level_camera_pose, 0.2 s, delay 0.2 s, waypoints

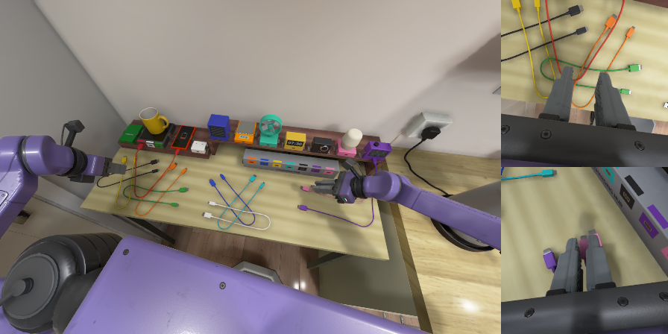R 241 602 303, -63 70 35, 49 0 87, 11. L -407 483 305, 7 90 43, 99 0 -16, 28. Base. Head 16 57. Camera 680, 0 84 54, 100 0 0
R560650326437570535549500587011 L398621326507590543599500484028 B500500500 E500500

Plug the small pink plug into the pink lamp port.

R565647326446569548566499575001 L398621326507590544599500484028 B500500501
